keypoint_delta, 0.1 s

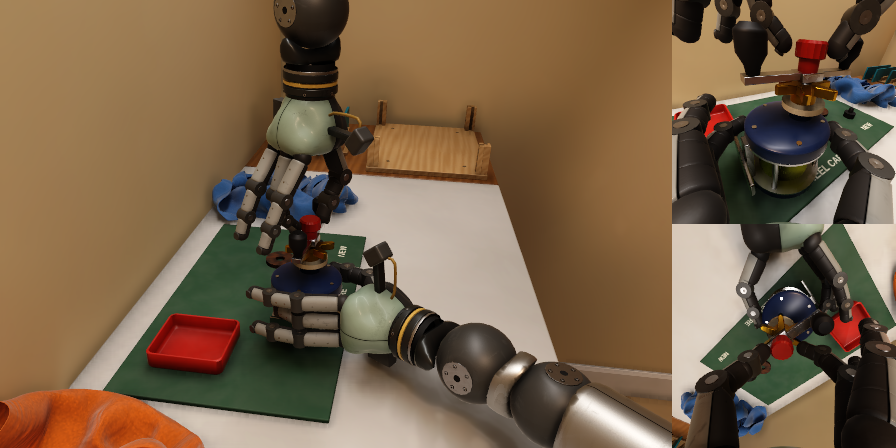R -24 292 612, 0 100 -1, -72 -1 -69, 28, tips 0 -24 145, 23 83 143, 0 21 146, -23 80 144. L -23 377 591, -73 8 68, 68 0 73, 81, tips 0 53 145, 23 -77 145, 0 -45 147, -23 -77 145. Base. Camera 447, 1 44 90, 100 -3 0

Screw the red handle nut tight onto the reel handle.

R501482500506500507492500493t500494500i500512492m500505500r500517489 L500500499504500503498500496t500501500i500500500m500499500r500500500 B500500500
